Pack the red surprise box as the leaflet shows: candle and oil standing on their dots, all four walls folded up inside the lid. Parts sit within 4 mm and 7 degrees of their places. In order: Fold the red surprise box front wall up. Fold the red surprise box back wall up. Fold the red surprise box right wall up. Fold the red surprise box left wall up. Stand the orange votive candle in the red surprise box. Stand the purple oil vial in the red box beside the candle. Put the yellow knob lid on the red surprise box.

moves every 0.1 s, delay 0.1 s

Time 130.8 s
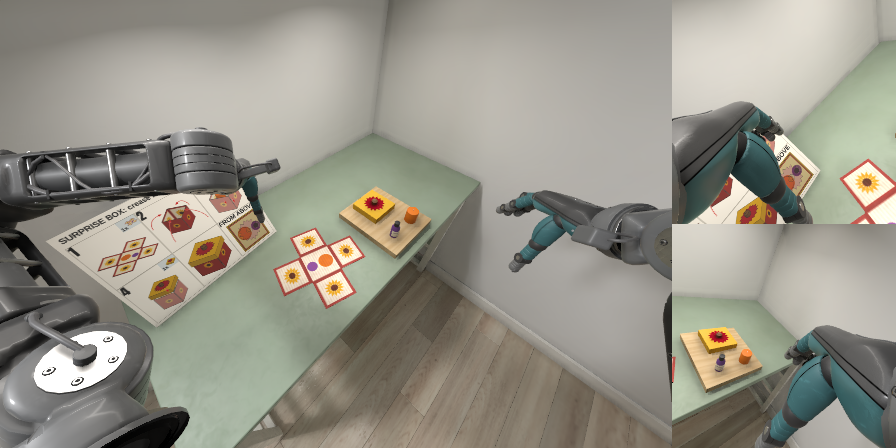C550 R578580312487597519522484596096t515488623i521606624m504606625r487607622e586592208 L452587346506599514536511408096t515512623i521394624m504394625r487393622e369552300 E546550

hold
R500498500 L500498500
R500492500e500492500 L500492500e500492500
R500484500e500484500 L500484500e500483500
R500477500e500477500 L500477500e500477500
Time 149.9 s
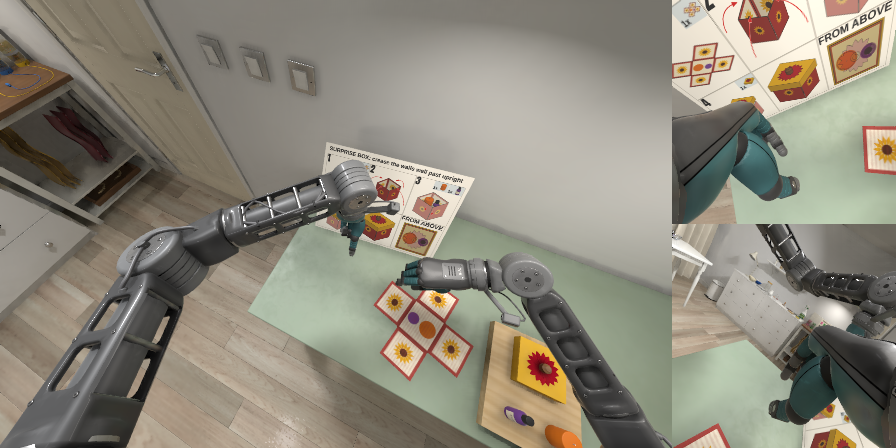C562 R543637281460591506410459512018t515524624i515570625m506543574r490540566e621621204 L510637308493582443489442419018t515476625i515430625m506457574r490459567e423593279 E500562

B497492430
B497492433
B498493436
B498494440
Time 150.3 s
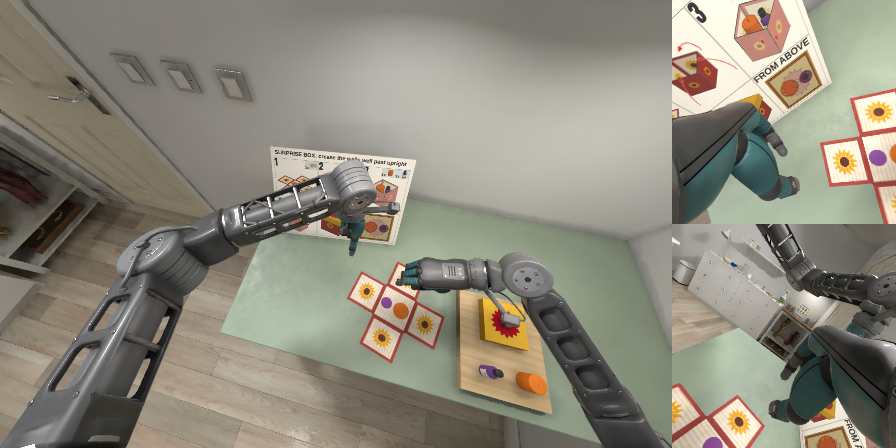C562 R543637281460591506410459512018t515524624i515570625m506543574r490540566e622621200 L510637308493582443489442419018t515476625i515430625m506457574r490459567e426593281 E500562

B499495444
B499495449
B500495453
B500496457
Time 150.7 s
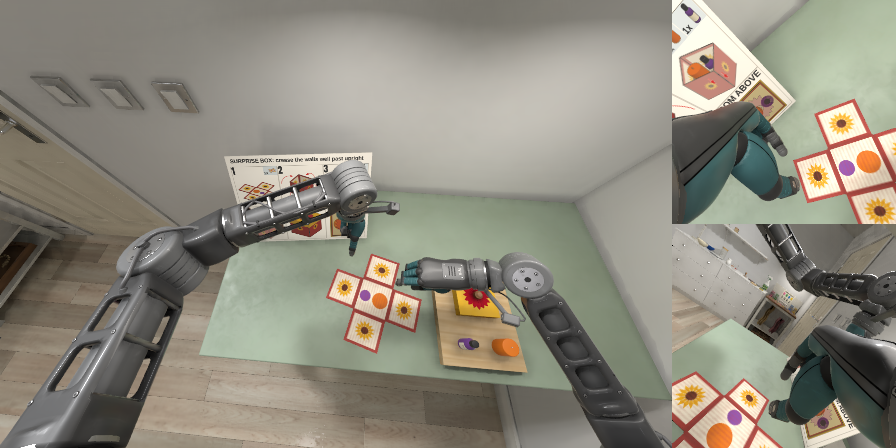C562 R543637281460591506410459512018t515524624i515570625m506543574r490540566e622621202 L510637308493582443489443419018t515476625i515430625m506457574r490459567e424593280 E500562

B500497461
B499498467
B500498472
B500498477
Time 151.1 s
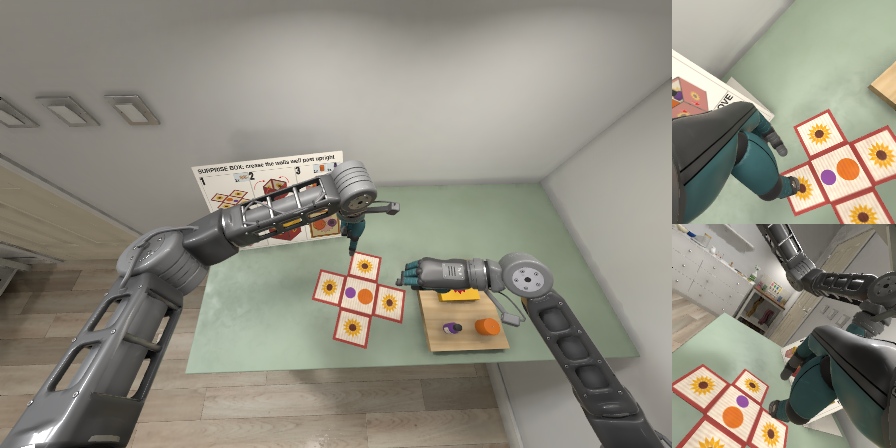C562 R543637281460591506410459512018t515524624i515570625m506543574r490540566e622621202 L510637308493582443489443419018t515476625i515430625m506457574r490459567e425593280 E500562

B500498481
B500499486
B500500492
hold
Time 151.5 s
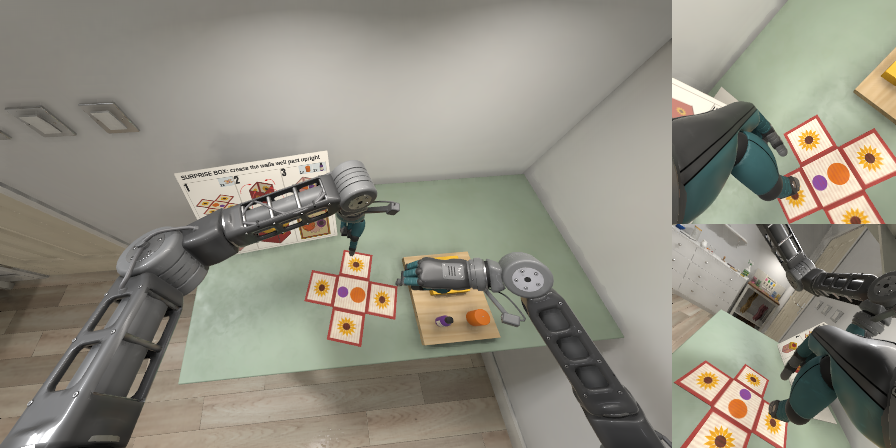C562 R543637281460591506409459512018t515524624i515570625m506543574r490540566e622621201 L510637308493582443489443419018t515476625i515430625m506457574r490459567e426593281 E500562

hold
hold
hold
hold
R494514499500501500500 L507513497500501500500t500497500i500501500r500500499
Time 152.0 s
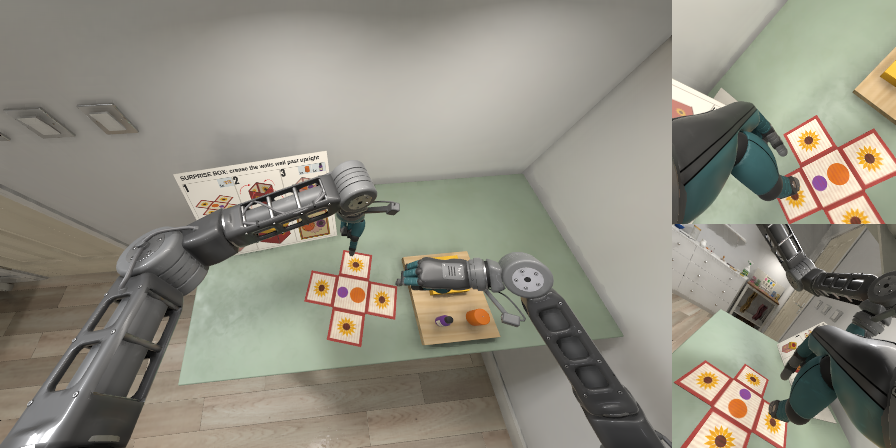C562 R543637281460591506409459512018t515524624i515570625m506543574r490540566e622621200 L510637308493582443489443419018t515476625i515430625m506457574r490459567e426593281 E500562

R487530498 L515527495500502500500t500492499i500505499m500500499
R482544496500502500500 L521540492500502500500t500498500i499500500m500500501
R481547497500503500500 L522544492500502500500t500501500i499500500m500500501
R482542498 L520539492500502500500m500500501
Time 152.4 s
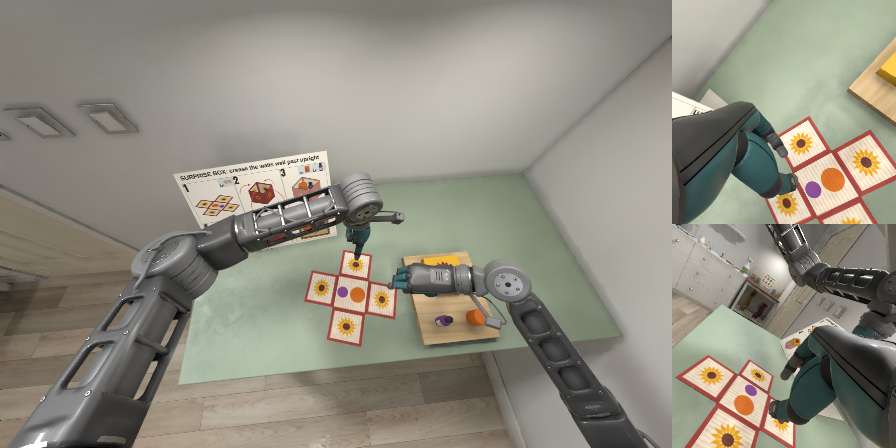C562 R538647280460591506410459514018t515524624i515570625m506543574r490540566e619624198 L515646306492582443487442419012t515471624i515433625m506457574r490459566e430597280 E500562

R486532498500502500500 L516530494501502500500
R493518499 L509516497501501500500i500501500
R498507499
hold
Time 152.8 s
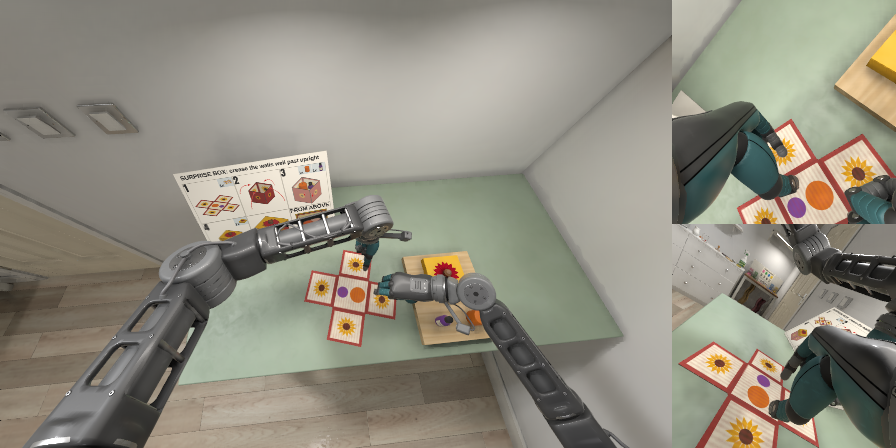C562 R532661280460591507410459516018t515524624i515570625m506543574r490540566e614629196 L521659304490582443486442420016t515475624i515431625m506457575r490459566e437602278 E500562

L500500501
hold
R500501500 L501501502
R502508500 L502508511
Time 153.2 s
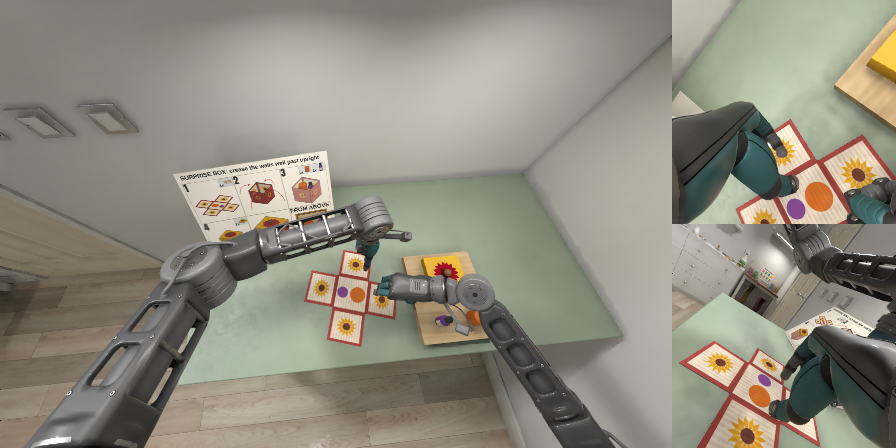C562 R532661280460591507410459517018t515524624i515570625m506543574r490540566e614629196 L521659304490582444486443419016t515475624i515432625m506457575r490459566e437602278 E500562

R504517499 L504517522500501500500
R505524498500501500500 L506526531
R505527498 L507530533e529495500
R503525499500501500500 L505530526e526493500
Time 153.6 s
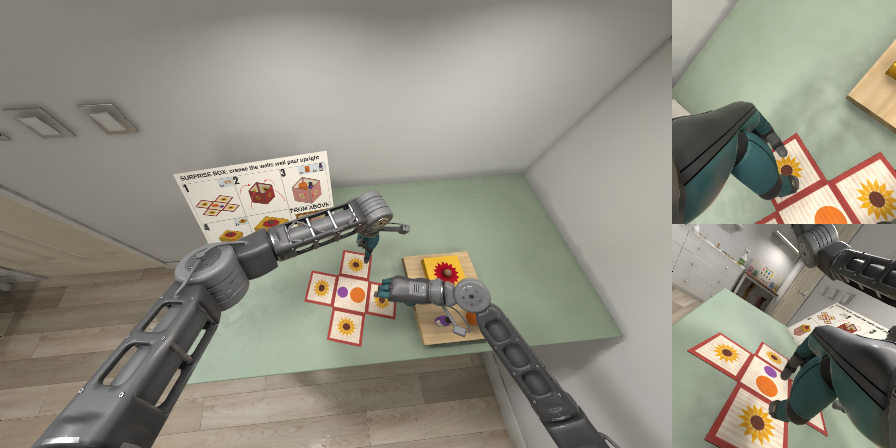C562 R534670279460591508410459517018t515524624i515570625m506543574r490540566e612630194 L523668315489581443485442420016t515475624i515432625m506457575r490459566e446602277 E500562

R501520500 L502525517e518497498
R500511500 L501516507e509501498
hold
hold
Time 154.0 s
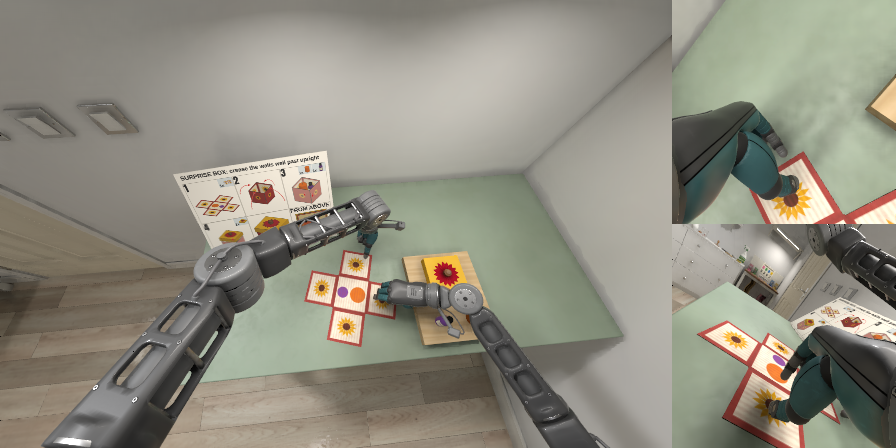C562 R534675279460591508410459518018t515524624i515570625m506543574r490540566e611631193 L524675319489581443485442420016t515475624i515432625m506457575r490459566e451601277 E500562

hold
hold
hold
R500501500
R500504500
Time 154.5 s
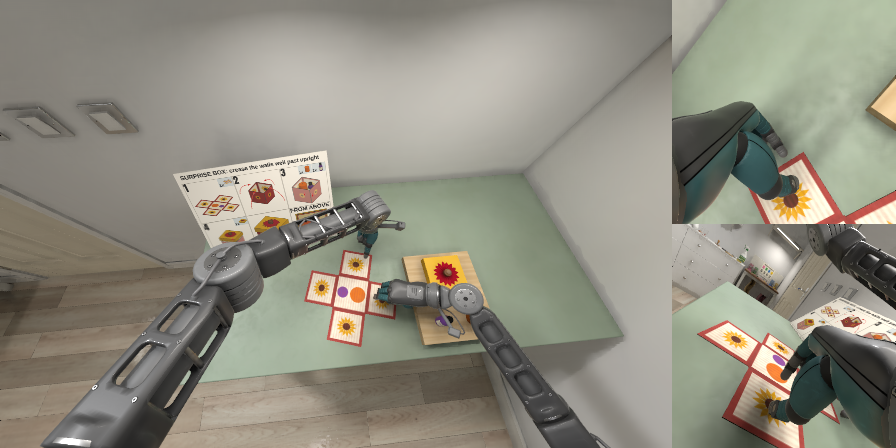C562 R535675279460591508410459518018t515524624i515570625m506543574r490540566e611631193 L524675319489582443485442420016t515475624i515432625m506457575r490459566e451601277 E500562

R500507500
R500508500
R500507500
R500509500t500498500
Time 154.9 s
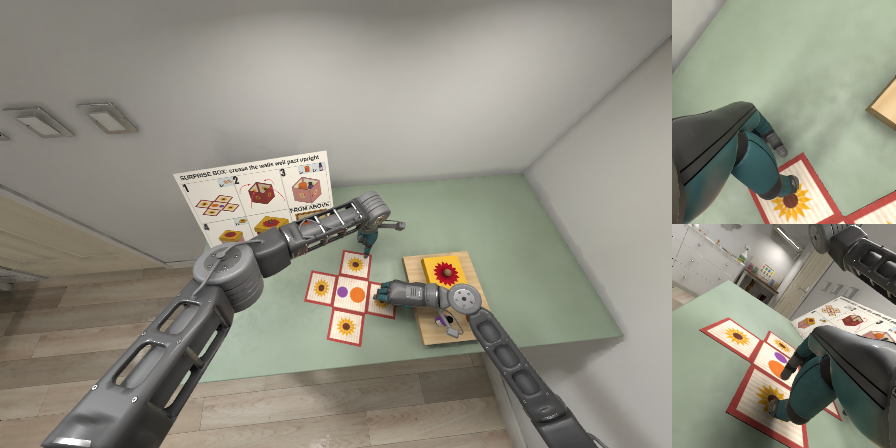C562 R535677279460591508410459518016t515526624i515570625m506543574r490540566e610631193 L524675319489582443485442420016t515475624i515432625m506457575r490459566e451601277 E500562

R499510499
Rt499495501
Rt498493502
Rt498491502
Rt498490502
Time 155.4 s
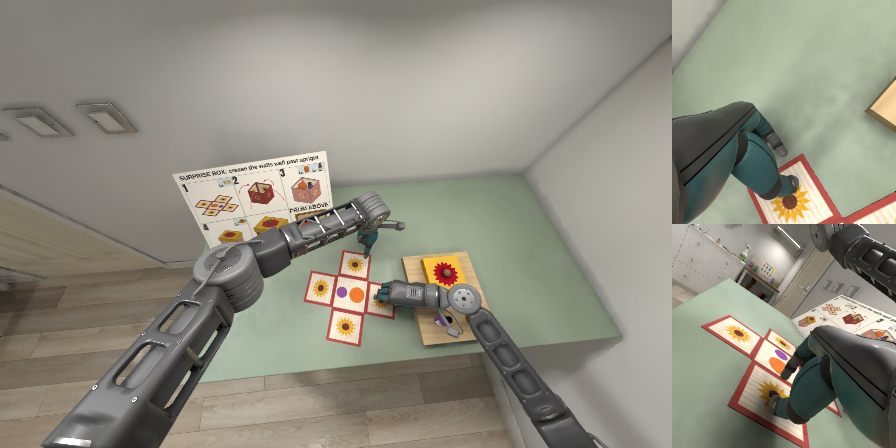C562 R535677279461592508410460518013t516529623i515570625m506543574r490540566e610631193 L524675319489582443485443420016t515475624i515432625m506457575r490459566e451601277 E500562

R496508499t497489502 L498501500
R497510499t497488502 L498504500
R497513498t497488503 L499506500
R497514498t496487503 L499506499
Rt495485503 L498499498i500498501
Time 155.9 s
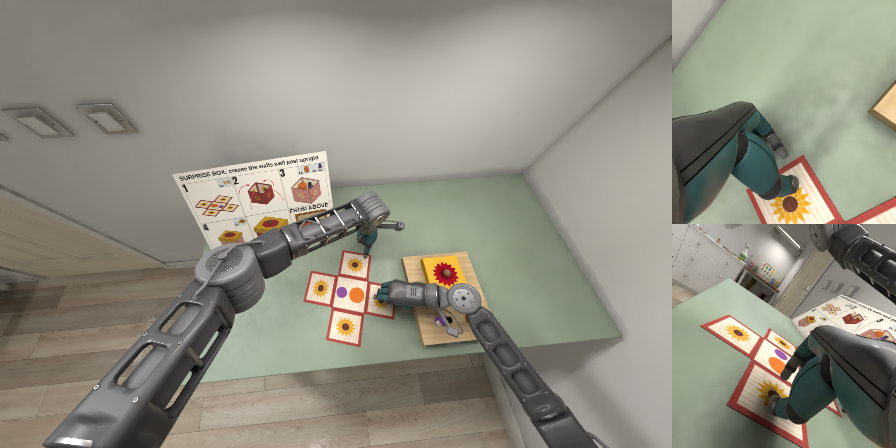C562 R535678279461592508410460518012t518529623i515570625m506543574r490540566e610631193 L524676320490582444485443419014t515475624i515435624m506457575r490459566e451602277 E500562

Rt494483503 Li500495501
Rt493481503 Li500495501
Rt493479503 Li499498500
Rt493478502
Rt492477502 Li499498501
R496515498t492476502 L498500497
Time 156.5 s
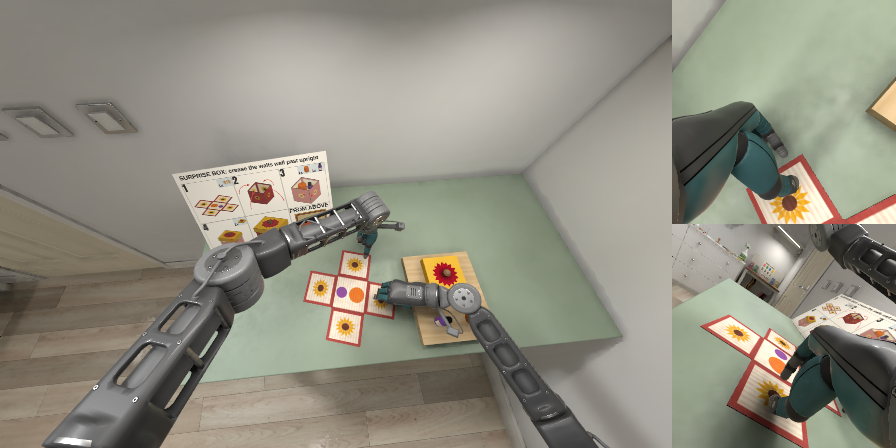C562 R535677279461592508410460518012t517529623i515570625m506543574r490540566e610631193 L524676320490582444485443420015t515475624i515433625m506457575r490459566e451602277 E500562

R496516498 L497500493i500497501
Rt491475502 L496501491
Rt490474501 L496501492i500498500
Rt490473501 L497501494
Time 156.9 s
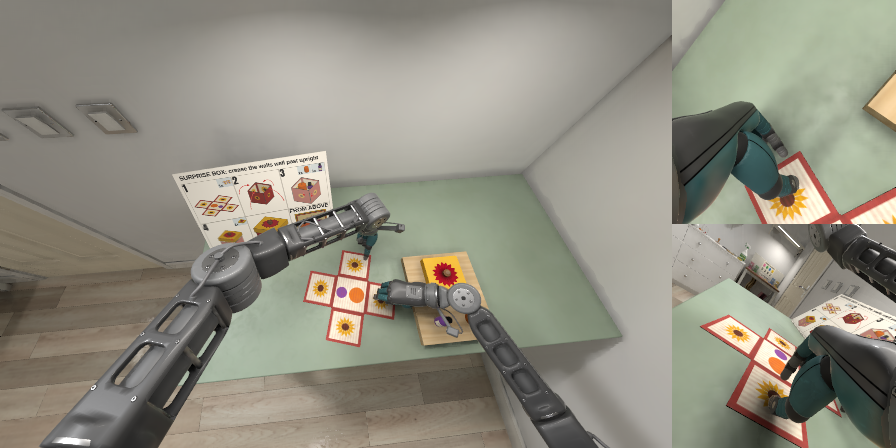C562 R535677279461592508410460518013t517529623i515570625m506543574r490540566e610631193 L524675318490582444485443419016t515475624i515432626m506457575r490459566e449602277 E500562

Rt490472501
R497515498t489472501
Rt489471500
Rt489471500
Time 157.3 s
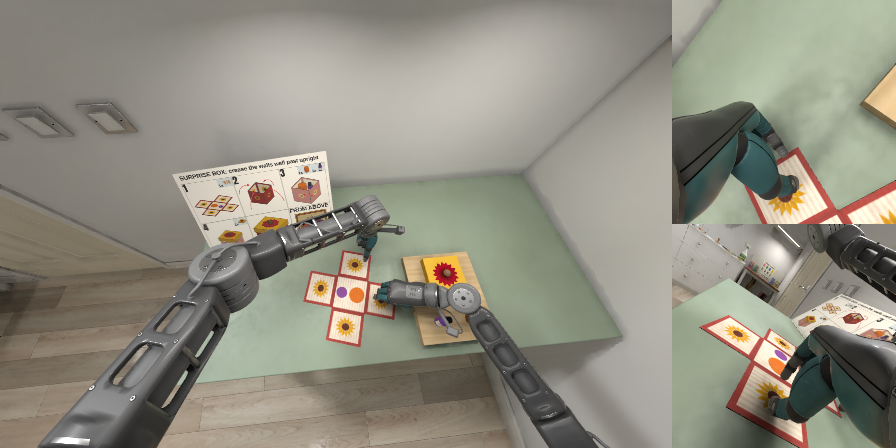C562 R535677279461592507410460518014t517527624i515570625m506543574r490540566e610631193 L524675317490582444485443419016t515475624i515431626m506457575r490459566e448602277 E500562

R498516498t489471500 L498501498i499498500
L498501496
Rt489471500
Rt488471500 L497502497
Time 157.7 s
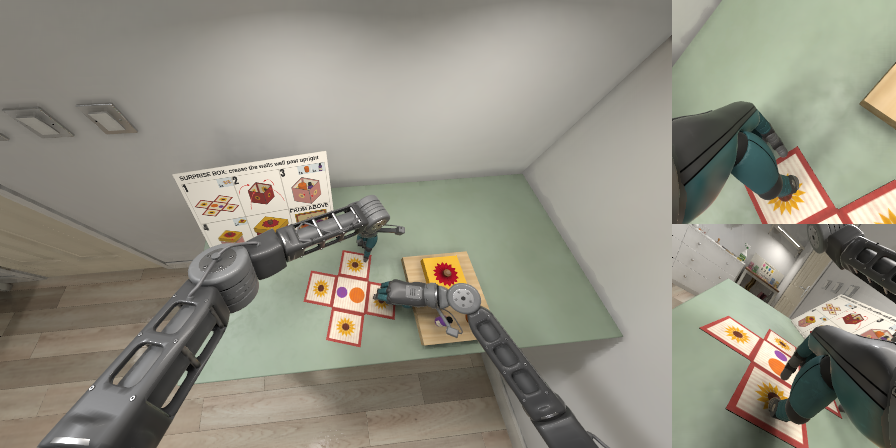C562 R535677279461592507410460518015t516527624i515570625m506543574r490540566e610631193 L524675316490582444485443419017t515475624i515430626m506457575r490459566e448602277 E500562

Li500501500
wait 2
L498502497
L497501496i499501500
Rt488471499 Li499502499
Rt487471499 L497500496i500503499
